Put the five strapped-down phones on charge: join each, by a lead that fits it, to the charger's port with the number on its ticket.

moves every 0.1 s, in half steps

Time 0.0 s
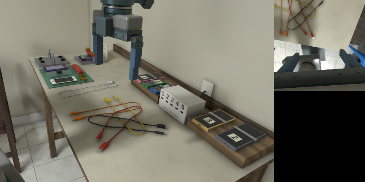C526 R489549368499600500574500432110e408488332

hold
B502500494
B507500479
B513500459
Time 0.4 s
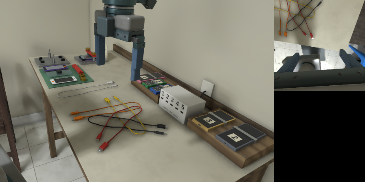C526 R491549366499600500572500430110e409488333

R503500500 B517499446
B517499447
B513499461
B507500483
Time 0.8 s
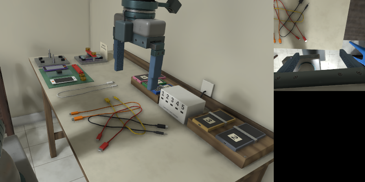C526 R501549358499600500562501421110e415488336

hold
R497500500
hold
hold
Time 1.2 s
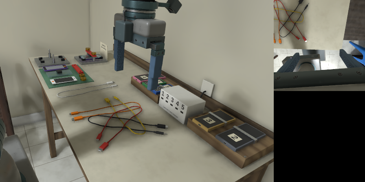C526 R501549358499600500562500422110e415488336

hold
hold
R506512509500506500500
R513528522500512500494
R526554542500522500500
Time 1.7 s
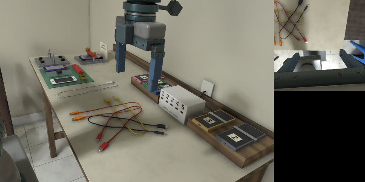C526 R501550359499600500560500420110e417488337

R537574558500532500485
R544588568501538498500
R546594575501540498483
R546596575501542498500
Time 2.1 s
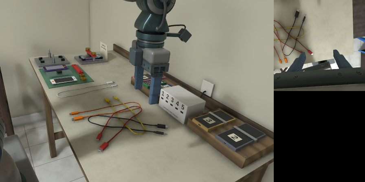C526 R510568373499600500537500407073e429488343

R546596575501542498483
R546594575501542498500
R547594573501542498484
R546590572501540498500
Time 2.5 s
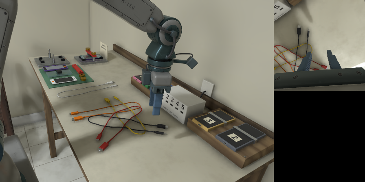C526 R518585386500600500512500401042e446493353

R541584566501536498479
R531564551501528498500
R522542534500518500500
R512518514501510498500
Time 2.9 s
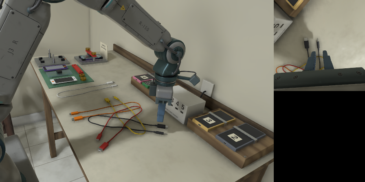C526 R526601398500600499488499401019e457500363

hold
hold
hold
hold
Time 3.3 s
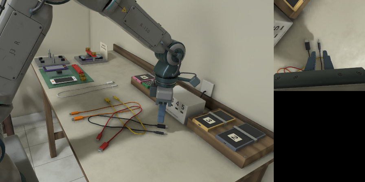C526 R526602399500600500486500401019e457500363

R500510500
R500524500500498500500
R503544500
R503556500502498501497
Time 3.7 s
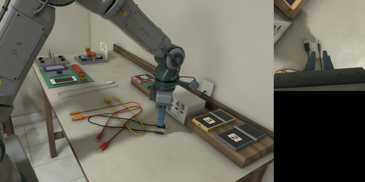C526 R526607399500600500487500401019e459501364

R503558500502498501500
R503550500500498500500
R501534498
R500520500
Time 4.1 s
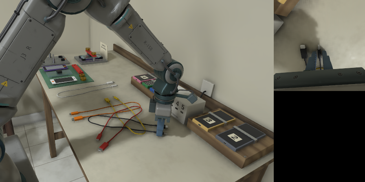C526 R527617399500600500488500401016e463505366

hold
hold
R500506500500500500484
hold
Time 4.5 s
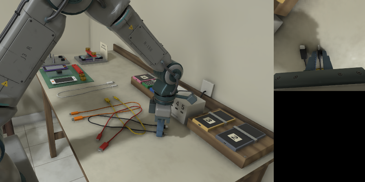C526 R527617398500600500488500401008e463505367

R500506503
hold
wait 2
R500494503
R498482506500498500500
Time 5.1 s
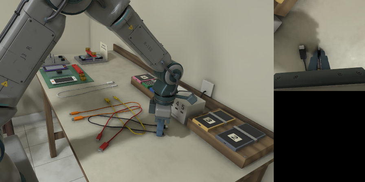C526 R527617398500600500488500401008e463505366

R493462520500492500500
R484452541500484500500
R472456574500472500500
R463466602500464500500
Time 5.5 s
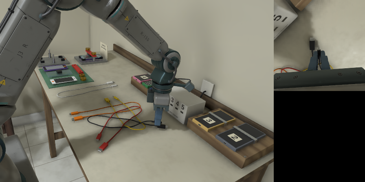C526 R524609406500600500499500400008e460503367

R455472619500458500500
R454474623500454500500
R454476623500454500500
R456478622500456500500
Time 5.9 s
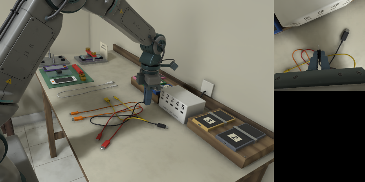C526 R515603431500600500530500405008e458505375

R464486611500460500500
R480496593501468498500
R502512567501480498500
R519522544502490501500
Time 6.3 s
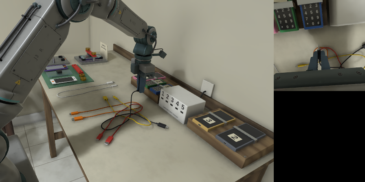C526 R510602450501600500551499414008e459511385

R524524525
R519518512
R509510504501500498500
hold
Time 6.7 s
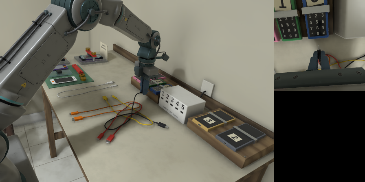C526 R514606454500600500552500415008e463516388

hold
hold
hold
R506500502501500498500
R509500504502500497500
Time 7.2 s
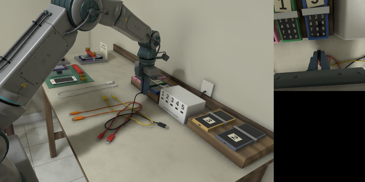C526 R515606454501600501552500415008e463516388

R514502505502500494500
R514502505502502494500
R512502507
R511500506501500498500
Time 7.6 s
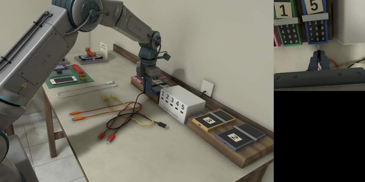C526 R517607455504600502551500414008e463517389

R511500506
R511500506
R511500506
R512498507
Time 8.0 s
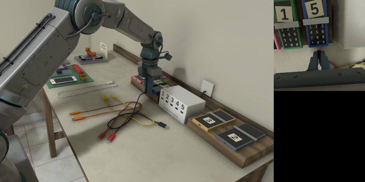C526 R519607456504600502552500415008e464518390

R514498508
R514498508
R516498509
R519498512
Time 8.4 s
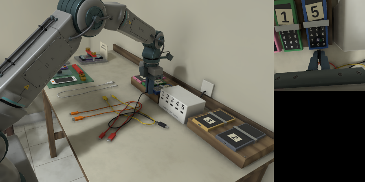C526 R520607457503600501552499414008e466520391

R520500513
R520500513
R522500514
R502500501501500498500
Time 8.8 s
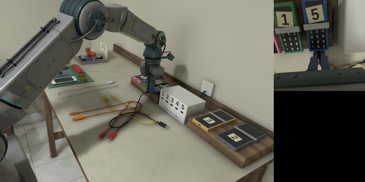C526 R521607458502600500552499414008e467522392

hold
R500500500502500497500
hold
hold
hold
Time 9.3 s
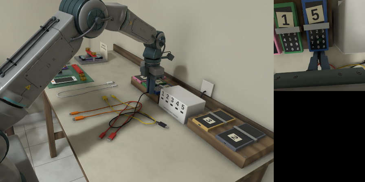C526 R521607458503600501552499415008e466521391

R501498498502502497500
R497498498
hold
hold
R500498500500500500500
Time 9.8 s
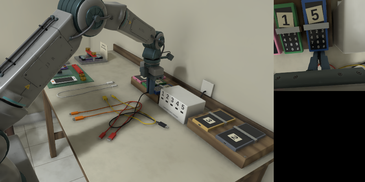C526 R521607458505600503551500414008e465520391

hold
hold
hold
R498500499500500500510
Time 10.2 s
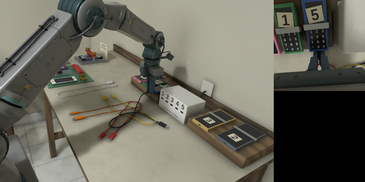C526 R521607458505600502551500414008e466520391

R498500499500500500505
R498498499
R495490496
R487478490
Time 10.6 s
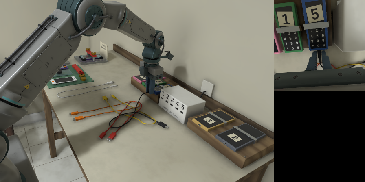C526 R520606457505600502551500414013e465519390

R482464474500506500500
R485456454499512502500
R502458424500526503500
R519468399500540503505
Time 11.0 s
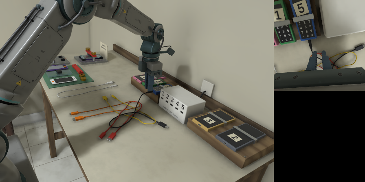C526 R519598446504600502540500408013e461512384

R530478380499550504500
R535484374499554504504
R537486375499554504500
R535486381499550504504
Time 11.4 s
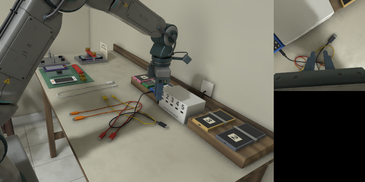C526 R526594421502600501504500400026e458504372

R527488405500540503500
R519494434500528503500
R510496467499514502500
hold
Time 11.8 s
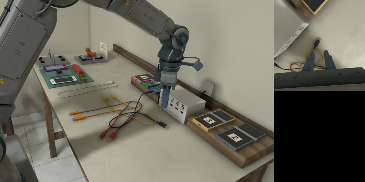C526 R529593409500600500487500401026e458502367

R500500500500500500500
hold
R500500500
R500502500500506500500
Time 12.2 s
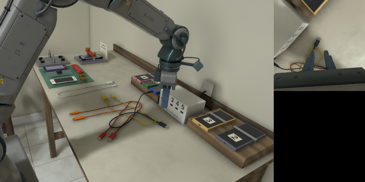C526 R529593409500600501486501401026e458502367

R500510503500520500500
R502522507500540500500
R506536512500564500500
R506540512500574500500
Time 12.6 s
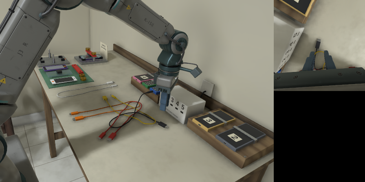C526 R530598411501600500455500411026e459503370

R504534511500564500500
R504522505500542500500
R502510501502520501500
hold
